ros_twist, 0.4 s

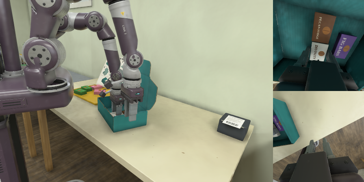R 330 -272 150, 0 0 -100, 0 -100 0, 30. L 378 -5 26, 0 0 -100, 1 -100 0, 57. Base. Camera 64 -799 451, 46 83 -32, 88 -46 5

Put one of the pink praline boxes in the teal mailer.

right_twist: {linear: {x: 0.000, y: 0.000, z: 0.000}, angular: {x: 0.00, y: 0.00, z: 0.00}}
right_gripper: {position: 0.030}
left_twist: {linear: {x: 0.001, y: 0.001, z: 0.091}, angular: {x: 0.00, y: 0.00, z: 0.00}}
left_gripper: {position: 0.057}
cmd_vel: {linear: {x: 0.000, y: 0.000}, angular: {z: 0.000}}
